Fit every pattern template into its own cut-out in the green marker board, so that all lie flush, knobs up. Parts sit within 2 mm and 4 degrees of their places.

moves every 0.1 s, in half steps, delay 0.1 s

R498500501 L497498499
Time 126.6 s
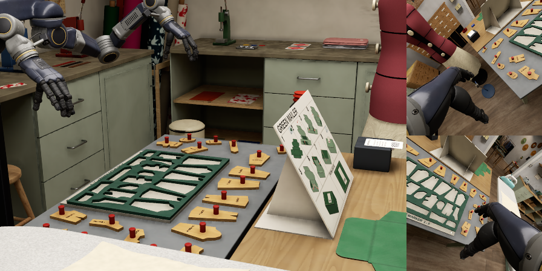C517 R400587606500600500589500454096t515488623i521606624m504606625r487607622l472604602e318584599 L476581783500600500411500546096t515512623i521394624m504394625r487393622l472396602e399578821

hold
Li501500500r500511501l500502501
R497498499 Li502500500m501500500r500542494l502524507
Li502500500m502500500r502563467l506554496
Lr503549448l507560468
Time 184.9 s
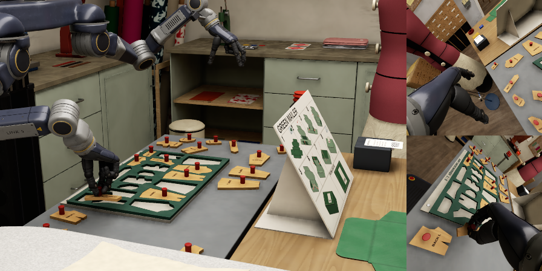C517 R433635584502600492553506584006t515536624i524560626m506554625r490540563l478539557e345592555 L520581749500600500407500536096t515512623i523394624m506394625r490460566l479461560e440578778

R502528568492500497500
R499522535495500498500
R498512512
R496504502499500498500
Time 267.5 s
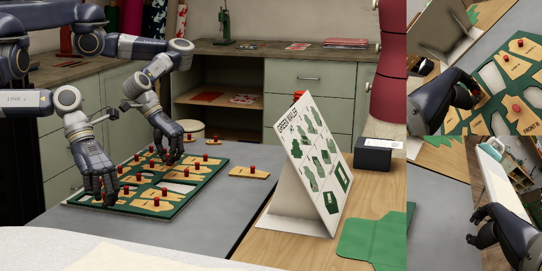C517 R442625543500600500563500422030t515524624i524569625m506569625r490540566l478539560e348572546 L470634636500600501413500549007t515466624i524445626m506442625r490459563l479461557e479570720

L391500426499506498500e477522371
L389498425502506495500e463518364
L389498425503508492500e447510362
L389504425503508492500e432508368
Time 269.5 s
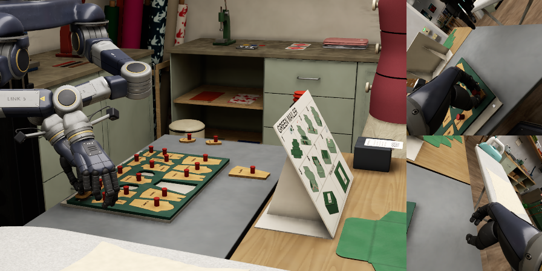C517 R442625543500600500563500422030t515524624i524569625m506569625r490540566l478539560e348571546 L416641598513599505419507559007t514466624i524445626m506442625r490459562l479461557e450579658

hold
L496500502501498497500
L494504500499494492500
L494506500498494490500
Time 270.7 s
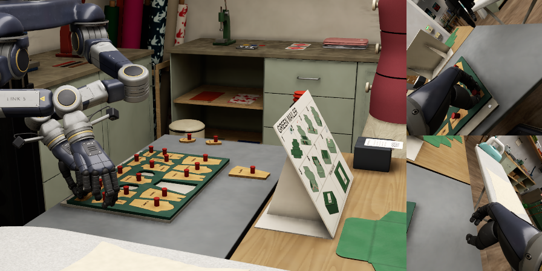C517 R442625543500600500563500422030t515524624i524569625m506569625r490540566l478539560e348571546 L415644598512599502417508556007t515466624i524445626m506442625r490459562l479461557e449581659

hold
L499500503
hold
L499500503
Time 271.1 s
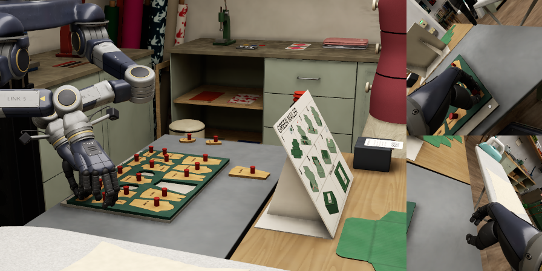C517 R442625543500600500563500422030t515524624i524569625m506569625r490540566l478539560e348571546 L416644598506600499417505555007t515466624i524445626m506442625r490459562l479461557e452583661

hold
hold
L499502503
Le501494497
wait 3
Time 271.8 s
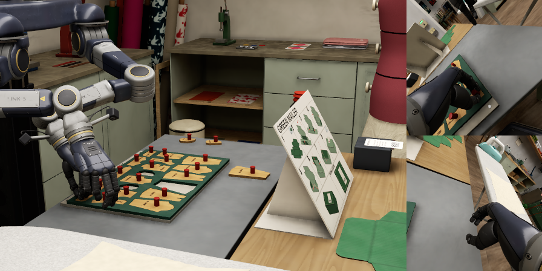C517 R442625543500600500563500422030t515524624i524569625m506569625r490540566l478539560e348571546 L416645598506600499417505556007t515466624i524445626m506442625r490459562l479461557e452582661

Le499516507
Le492546518
Le486566528
Le480568530
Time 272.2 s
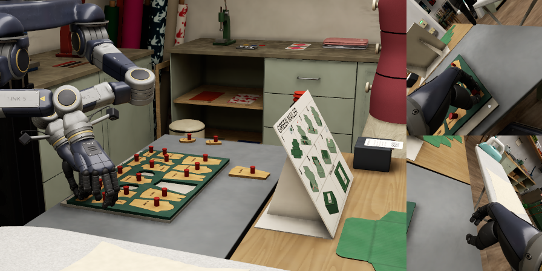C517 R442625543500600500563500422030t515524624i524569625m506569625r490540566l478539560e348571546 L416645598506600499417505556007t515466624i524445626m506442625r490459562l479461557e451586663

Le476566530
Le469564530
Le464560528
Lt501498499e461556527
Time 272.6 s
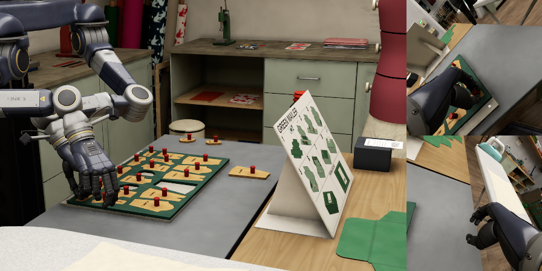C517 R442625543500600500563500422030t515524624i524569625m506569625r490540566l478539560e348571546 L416645598505600500417505556007t515466624i524445626m506442625r490459562l479461557e446601669

Lt501499500i500501500m500501500e469540519
L499498503t499500500i500499500m500499500
L501498502t500502500i500498500m500498500
Lt500503500i500497500m500497500
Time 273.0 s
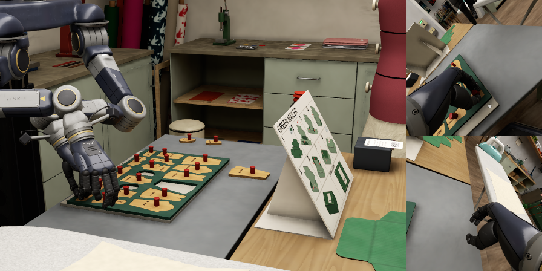C517 R442625543500600500563500422030t515524624i524569625m506569625r490540566l478539560e348572546 L416645598506600500417505556008t515467624i524445626m506442626r490459562l479461557e440609673

Lt500504500i500496500m500496500
Lt500508500i500488500m500492500r500500501l500500501
L501494508500502500500i500488500m500492500r500500502l500500502
L506488515500504500500
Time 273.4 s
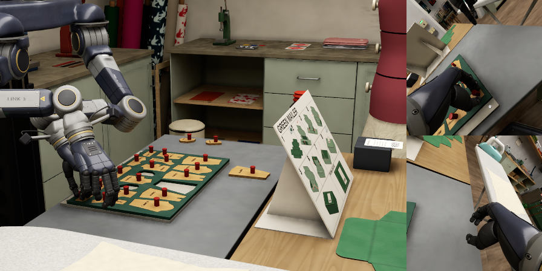C517 R442625543500600500563500422030t515524624i524569625m506569625r490540566l478539560e348572546 L416645598506600499417505556019t515471624i524439626m506437625r490459562l479461557e440609673

L520478533500510500500i500497500r500500502l500500502
L539468557502518499500
L555466581502524499500r500501501e551514591
L564470597503528501500e549518618
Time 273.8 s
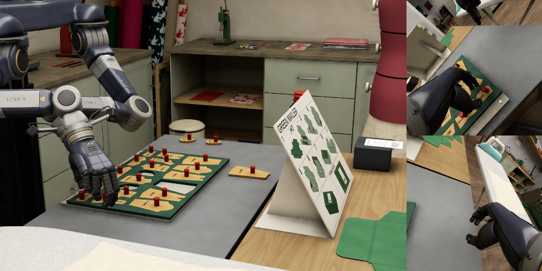C517 R442625543500600500563500422030t515524624i524569625m506569625r490540566l478539560e348572546 L421640605506600500422505562030t515476624i524430626m506431625r490459565l478461559e445610681

L564478597503530501500e517534636
L558488588503526501500r500500501e478546635
L555494581502524499500e470532625
L555498579502524499500e476512618
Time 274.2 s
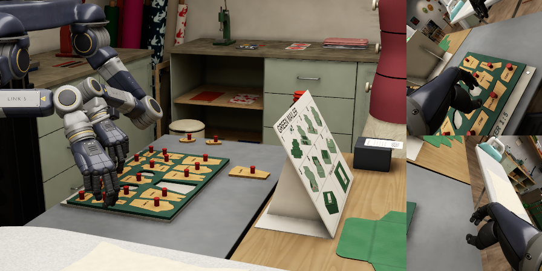C517 R443625543500600500563500422030t515524624i524569625m506569625r490540566l478539560e348572546 L435636625505600500436503577030t515476624i524430626m506431625r490460566l478461560e449617709

L554498577503524501500e479498615
L556498577503522501500e488482611
L561500585503524501500e499460622
L566500596503528501500e497440633
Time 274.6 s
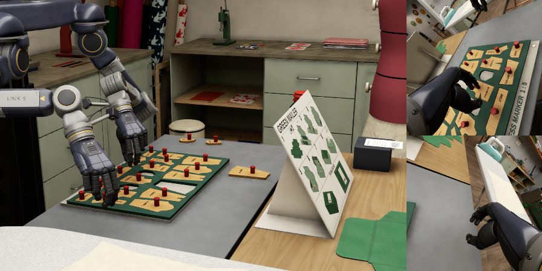C517 R442625543500600500563500422030t515524624i524569625m506569625r490540566l478539560e348571546 L446635641504600499452503588030t515476624i524430626m506431625r490460566l478461560e444617734

L558500587501524502500e489438615
L542498565501518502500
L531498550500514500500
L529500544502514499500
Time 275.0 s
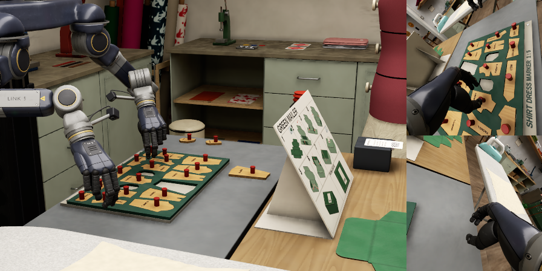C517 R442625543500600500563500422030t515524624i524569625m506569625r490540566l478539560e348572546 L458635658503600499468502595030t515476624i524430626m506431625r490460566l478461560e442605758

L525502539503512501500
L523500534501510502500
L518498527500508500500
L514498522500506500500
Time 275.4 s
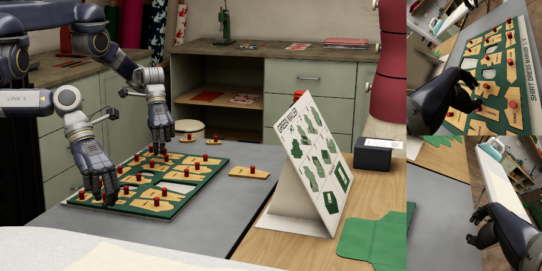C517 R442625543500600500563500422030t515524624i524569625m506569625r490540566l478539560e348572546 L464635666503600500477501597030t515476624i524430626m506431625r490460566l478461560e440598766

L512500519500506500500
L510500520500506500500
L510500520500506500500
L513498521500506500500
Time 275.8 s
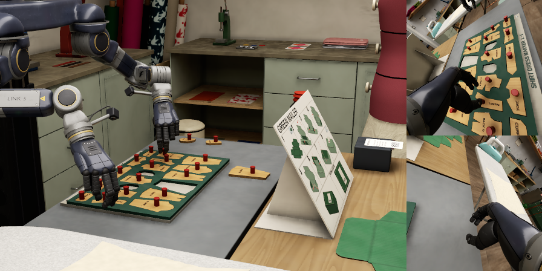C517 R442625543500600500563500422030t515524624i524569625m506569625r490540566l478539560e348572546 L467635671503600500482501598030t515476624i524430626m506431625r490460566l478461560e439596770

L512498519500506500500
L510500520500504500500
L512500523501506502500
L515500526501508502500
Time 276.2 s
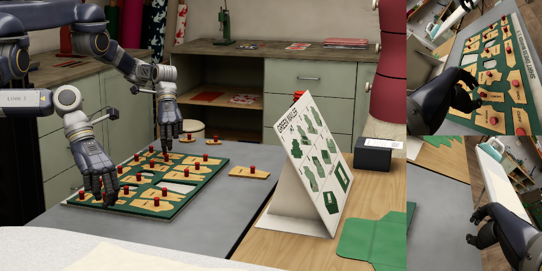C517 R442625543500600500563500422030t515524624i524569625m506569625r490540566l478539560e348572546 L470635675503600499486501599030t515476624i524430626m506431625r490460566l478461560e437593772

L519500531500510500500
L524500538500510500500
L528500540500512500500e498480512
L529498544502514499500
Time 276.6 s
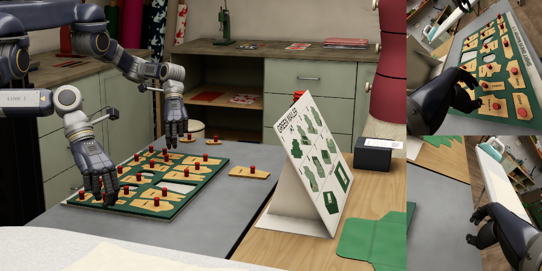C517 R442625543500600500563500422030t515524624i524569625m506569625r490540566l478539560e348572546 L474635681502600500493501600030t515476624i524430626m506431625r490460566l478461560e435591774

L541500561503518501500
L553500580501524502500
L566498596501530502500
L572498606501534502500e529476497
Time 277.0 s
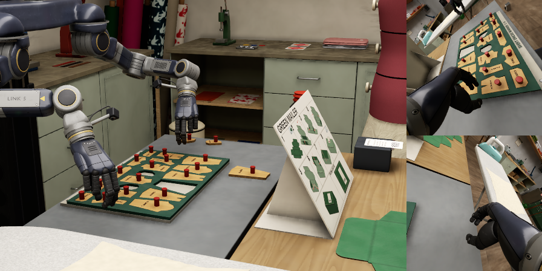C517 R442625543500600500563500422030t515524624i524569625m506569625r490540566l478539560e348571546 L483635695501600500507500600030t515476624i524430626m506431625r490460566l478461560e435587776

L577502611501536502500e542470491
L577506611500536500500e553470482
L571512603500534500500e556474474
L562520591502530499500e561468470
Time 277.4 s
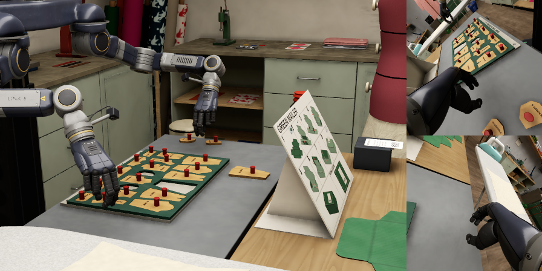C517 R442625543500600500563500422030t515524624i524569625m506569625r490540566l478539560e348571546 L500636718500600499532501595030t515476624i524430626m506431625r490460566l478461560e443582774

L545522566502522499500e551472472
L525516539502512499500e532488478
L510510520
L501506508502502499500
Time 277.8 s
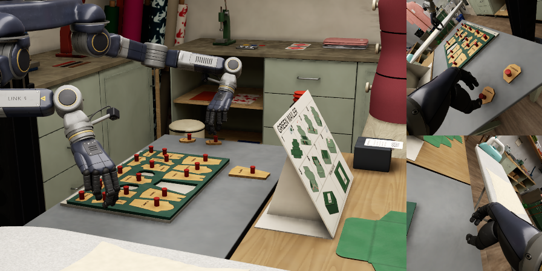C517 R443625543500600500563500422030t515524624i524569625m506569625r490540566l478539560e348571546 L510639733500600499548501588030t515476624i524430626m506431625r490460566l478461560e453577769

hold
L497498499502500499500
L497498499
hold
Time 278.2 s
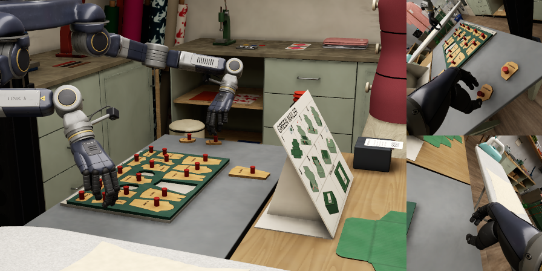C517 R442625543500600500563500422030t515524624i524569625m506569625r490540566l478539560e348571546 L511640734500600500548500587030t515476624i524430626m506431625r490460566l478461560e454577768

hold
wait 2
L497498497
hold
hold
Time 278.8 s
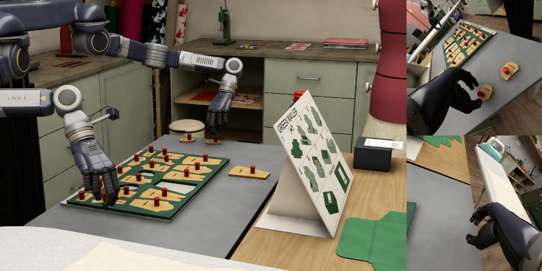C517 R442625543500600500563500422030t515524624i524569625m506569625r490540566l478539560e348571546 L511640733500600500548500588030t515476624i524430626m506431625r490460566l478461560e454577769

L499506498t500498500i500503500m500502500
L499512498t500495500i500507500m500505500
L499520498m500505500
L499524498t500495500i500507500m500506500
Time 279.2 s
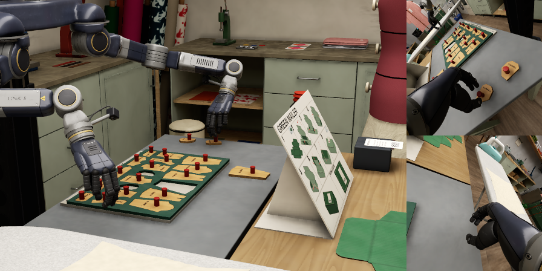C517 R442625543500600500563500422030t515524624i524569625m506569625r490540566l478539560e348571546 L511642733500600500548500588023t515473624i524435626m506434626r490460566l478461560e454578768

L497522499t500496500i500507500m500505500
L496516502t500496500i500507500m500506500
L498508501t500496500i500507499m500506500
L498502501t500496500i500507499m500506500
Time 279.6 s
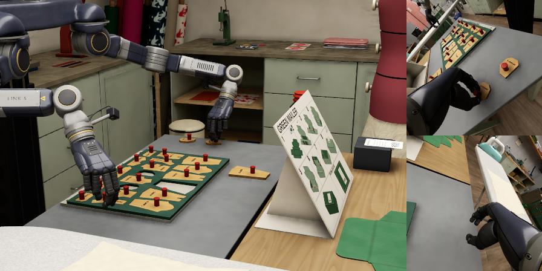C517 R442625543500600500563500422030t515524624i524569625m506569625r490540566l478539560e348571546 L511647733500600500548500588011t515468624i524443626m506441626r490460566l478461560e454580767

L498500501t500501500i499502500m500506500
Lt500498499i499502499m500503499
Lt501495499i499503499m500501499r500500499l500500499
L497498499r500500498l500500498
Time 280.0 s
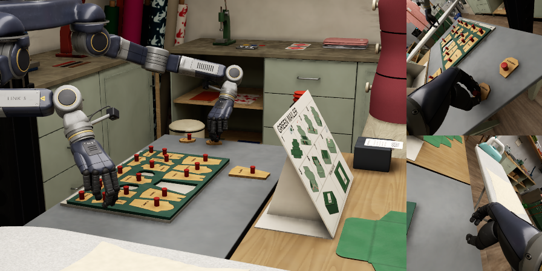C517 R442625543500600500563500422030t515524624i524569625m506569625r490540566l478539560e348571546 L511647733500600500548500588008t514469625i524446626m506446626r490460566l478461560e454581767

L495488493r500500497
L489474483500502500500l501500498
L472456458500506500500e491488515
L456448430500512500500e489486515
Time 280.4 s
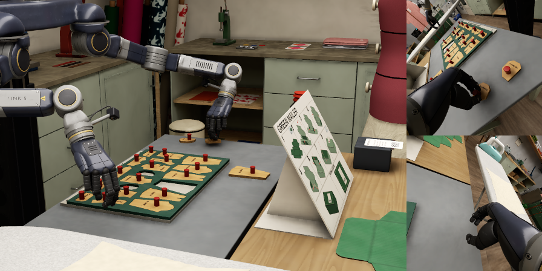C517 R443625543500600500563500422030t515524624i524569625m506569625r490540566l478539560e348571546 L509643730500600500549500587007t515467625i524445626m506445626r491460563l479461557e453580768

L442454407500514500500e493492509
L435466395500514500500r499499499
L431482392498516501500e509508490
L432494389498516501500e518510480
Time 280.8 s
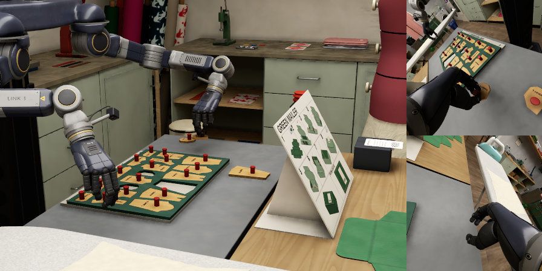C517 R442625543500600500563500422030t515524624i524569625m506569625r490540566l478539560e348572546 L496634709500600501558499581007t515467625i524445626m506445626r490460563l479461557e451579770

L431500390498516501500e525512472
L431500392500516500500e532512463
L431498392501516502500e539512453
L433498391502516504500e545510442
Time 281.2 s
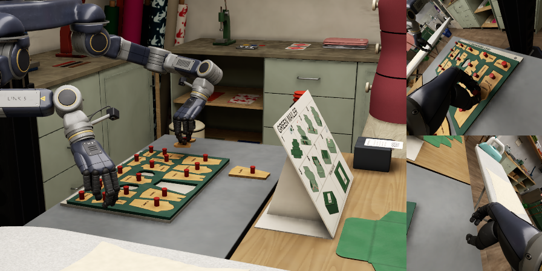C517 R442625543500600500563500422030t515524624i524569625m506569625r490540566l478539560e348572546 L482634685500600501568499573007t515467625i524445626m506445626r490459563l479461557e457581764

L433500391502516506500e552508427
L433498391503516507500e553502415
L437498394504516509500e549504404
L441500401504514509500e541504401
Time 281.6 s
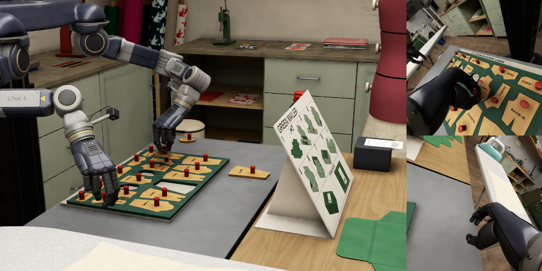C517 R442625543500600500563500422030t515524624i524569625m506569625r490540566l478539560e348572546 L467634661496600504577501564007t515467625i524445626m506445626r490459563l479461557e468582749

L453514422504510509500
L468524448504508509500
L483528475502504506500
L494524492501500502500
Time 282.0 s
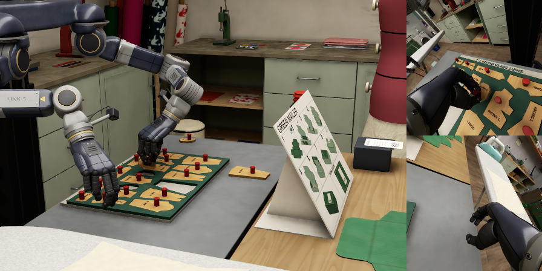C517 R442625543500600500563500422030t515524624i524569625m506569625r490540566l478539560e348572546 L458638646489599509581504558007t515467625i524445626m506445626r490459563l479461557e474584730

hold
L500502504
hold
L499500503
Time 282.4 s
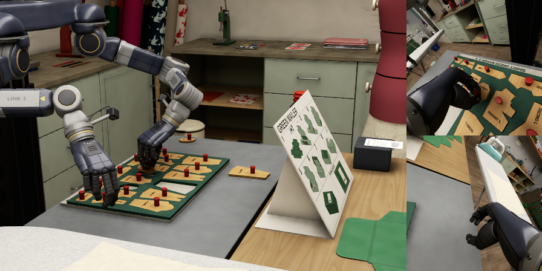C517 R442625543500600500563500422030t515524624i524569625m506569625r490540566l478539560e348571546 L458640645489599509581504559007t515467625i524445626m506445626r490459563l479461557e473586728

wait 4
L500498504
hold
hold
hold
L498502501502500504500
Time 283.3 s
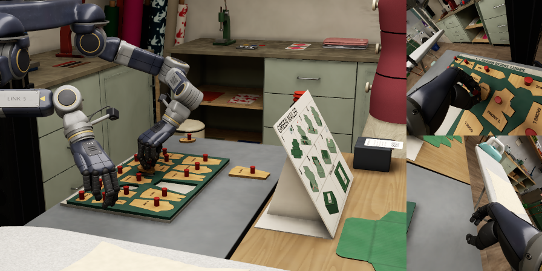C517 R442625543500600500563500422030t515524624i524569625m506569625r490540566l478539560e348572546 L458640646489599509581504559007t515467625i524445626m506445626r490459563l479461557e473586729

L497504499
L498506501501502502500
L498508501
L500506500500500500500
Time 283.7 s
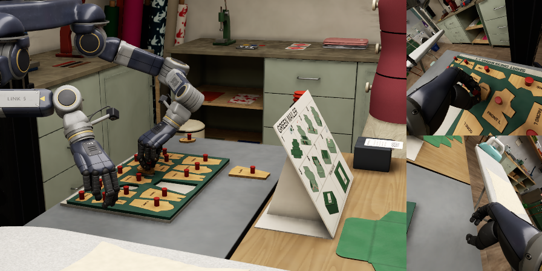C517 R442625543500600500563500422030t515524624i524569625m506569625r490540566l478539560e348572546 L458641646487599510581505558007t515467625i524445626m506445626r490459563l479461557e473586728

L504502498
L502504499495500493500
L497508503491500489500e497498519
L492508508488500486500
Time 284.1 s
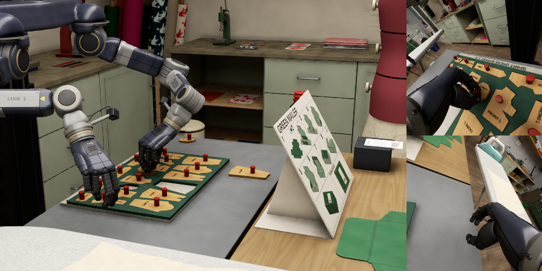C517 R442625543500600500563500422030t515524624i524569625m506569625r490540566l478539560e348572546 L458643645489599509581504558007t515467625i524445626m506445626r490459563l479461557e473587727

L492508508487500484500
L494504507492500490500
L497500503
hold
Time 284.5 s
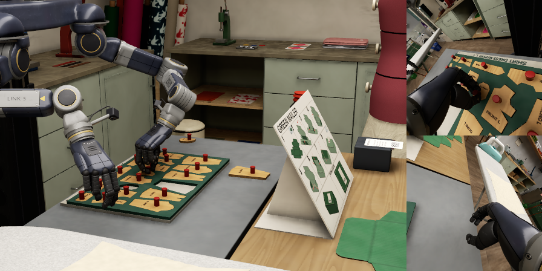C517 R442625543500600500563500422030t515524624i524569625m506569625r490540566l478539560e348571546 L457644646498600501582501558007t515467625i524445626m506445626r490459563l479461557e472587733

hold
Lt500497499i499502499
Lt500499500i500501500m500501500
L499498503t500501500i500499500m500499500
Lt500502500i500498500m500498500
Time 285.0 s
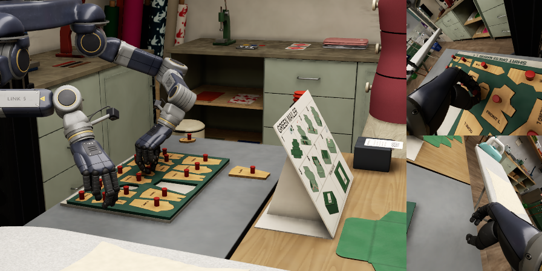C517 R442625543500600500563500422030t515524624i524569625m506569625r490540566l478539560e348571546 L457644646498600501582501558008t515467625i524445626m506445626r490459563l479461557e471588733

Lt500503500i500496500m500496500
L499496503t500504500i500495500m500495500
L499488503t500510500i500486500m500488500r500500502l500500501
L499476507t500506499i499489499l500500502
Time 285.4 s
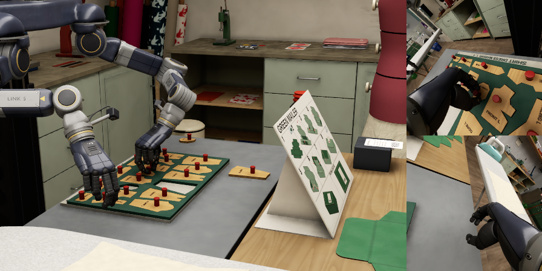C517 R442625543500600500563500422030t515524624i524569625m506569625r490540566l478539560e348571546 L457644646498600501582501558015t514471625i524441626m506441626r490459563l479461557e472587733

L504464526499506498500r500500502
L514460548499512498500t501499500r500500502l500500502
L523468577500518500500e494476548
L530482602500524500500e484478561
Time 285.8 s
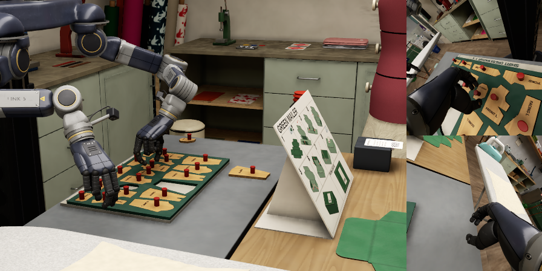C517 R442625543500600500563500422030t515524624i524569625m506569625r490540566l478539560e348571546 L459637651499600501584501554031t515476624i523430625m506431626r490460565l478461559e471585737

L533492616500528500500e476482566
L535498622500530500500e473484561
L535500622500530500500e472484557
L535502622500530500500i500501500e472478553
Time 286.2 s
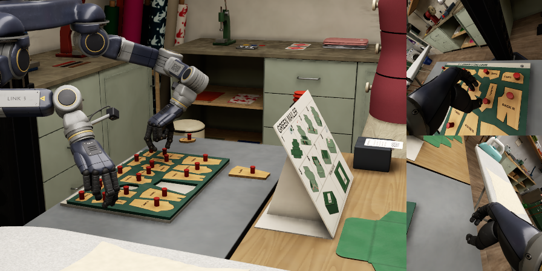C517 R442625543500600500563500422030t515524624i524569625m506569625r490540566l478539560e348571546 L466635675499600500593501537030t515476625i523430625m506431626r490460566l478461560e466580752

L535500622502530499500e474474548
L535500622502530499500e479458543
L535500622502530499500e486436538
L535500622500530500500e488428533
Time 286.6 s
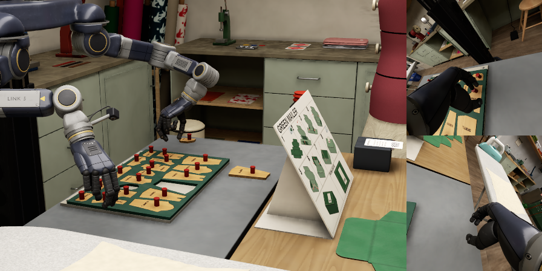C517 R442625543500600500563500422030t515524624i524569625m506569625r490540566l478539560e348571546 L474635701500600500599500515030t515476625i523431625m506431626r490460566l478461560e460574763

L535500622500530500500e487448525
L536502617502528499500e480472524
L531510606502526499500e486486514
L525520591502522499500e489490511
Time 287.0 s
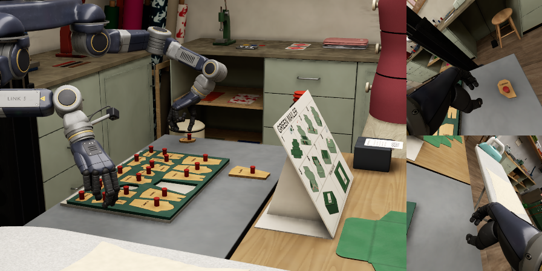C517 R442625543500600500563500422030t515524624i524569625m506569625r490540566l478539560e348571546 L482635727500600500600500493030t515476625i523431625m506431626r490460566l478461560e456563770

L516524560502516499500
L508520529
L501512508500504500500
L501504502
